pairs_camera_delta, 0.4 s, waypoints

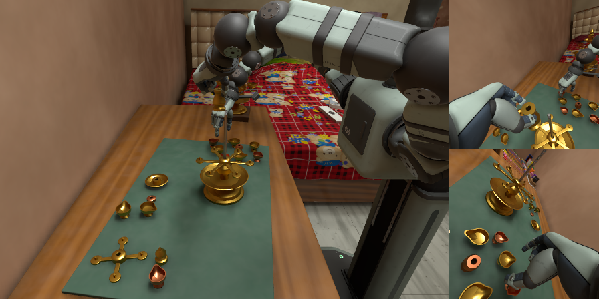R -6 -68 1013, -2 86 50, -64 38 -67, 35, tips 13 7 105, 13 72 106, 5 37 63, -8 34 56. L -15 -135 660, 26 52 81, 86 27 -44, 6, tips 13 -25 104, 14 -51 105, 6 -38 53, -8 -36 47. Base. Camera 547, 2 -87 -50

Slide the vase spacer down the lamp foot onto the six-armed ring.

R: position x=+0 y=+0 z=-1 grip=-1 thumb thumb_x=+0 thumb_y=-1 thumb_z=+0 index index_x=+0 index_y=+0 index_z=+0 middle middle_x=+0 middle_y=-1 middle_z=+0 ring ring_x=+0 ring_y=+0 ring_z=-1 | L: position x=+6 y=-5 z=+9 rotation rx=+0.1 ry=+0.1 rz=+0.0 grip=-6 thumb thumb_x=+2 thumb_y=-12 thumb_z=-3 index index_x=+1 index_y=+12 index_z=-4 ring ring_x=+0 ring_y=+1 ring_z=+0 | base forward=+0 left=+0 turn_left=+0.0
